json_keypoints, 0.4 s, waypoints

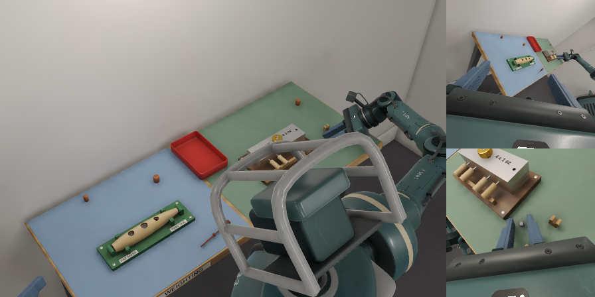R 446 -568 22, 49 59 -64, 76 -64 0, 24. L 389 376 247, 54 -76 -38, -63 -65 41, 110. Base. Camera -238 386 1087, 56 -45 -70, -63 -78 0
{"right": {"points": [386.6, -638.0, 99.0, 429.0, -553.6, 21.9, 462.3, -581.6, 21.8]}, "left": {"points": [325.2, 466.6, 291.7, 348.2, 333.4, 273.4, 430.7, 418.4, 219.8]}, "base": [0.0, 0.0, 0.000]}

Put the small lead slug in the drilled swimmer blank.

{"right": {"points": [388.2, -636.9, 98.3, 439.8, -560.3, 21.0, 455.0, -573.2, 21.0]}, "left": {"points": [325.1, 466.7, 291.7, 348.1, 333.4, 273.4, 430.6, 418.4, 219.8]}}
